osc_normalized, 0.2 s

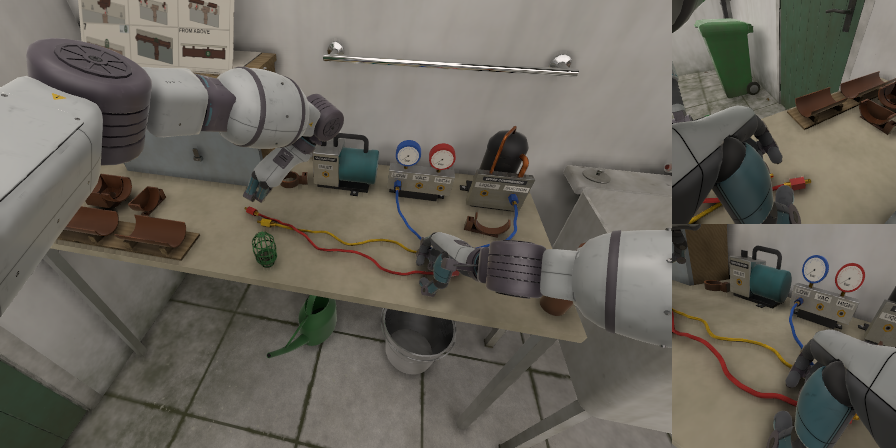R 715 -47 1, -1 37 -93, 98 20 7, 22, tips 24 28 133, 25 87 135, 9 54 93. L 815 393 83, 17 48 -86, 98 -21 7, 20, tips 24 -30 133, 25 -86 135, 9 -54 93. Base. Head 16 43. Camera 223 22 592, 70 19 -69, 27 -96 0

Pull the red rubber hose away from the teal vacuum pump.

[-0.001, 0.000, 0.062, 0.000, 0.000, 0.000, 0.63, 0.002, 0.007, 0.000, 0.000, 0.000, 0.000, 0.000, 0.000, 0.000, 0.000, 0.000, 0.000, 0.000, 0.000, 0.000, 0.66, 0.000, 0.000, 0.000, 0.000, 0.000, 0.000, 0.000, 0.000, 0.000, 0.000, 0.000, 0.000, 0.000, 0.000]
